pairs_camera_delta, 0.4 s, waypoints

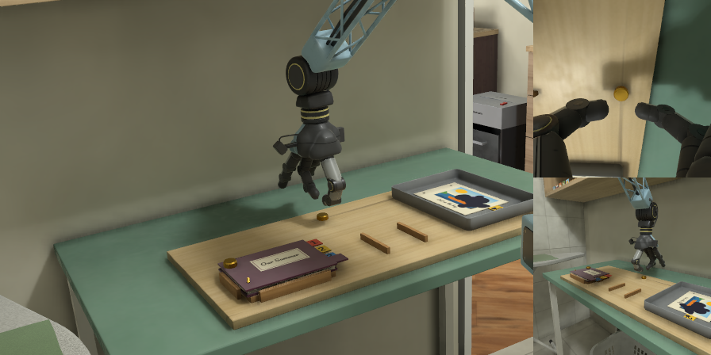R 119 49 1476, 9 95 30, -43 -23 87, 33, tips 0 -29 158, 30 125 156, 0 27 160, -30 125 157. Camera 574, -9 -95 -31

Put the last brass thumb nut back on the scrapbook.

position x=+2 y=+33 z=+11 rotation rx=+0.2 ry=-0.2 rz=-0.1 grip=-1 thumb thumb_x=+0 thumb_y=+0 thumb_z=+0 index index_x=+0 index_y=+0 index_z=+0 middle middle_x=+0 middle_y=+0 middle_z=+0 ring ring_x=+0 ring_y=+0 ring_z=+0
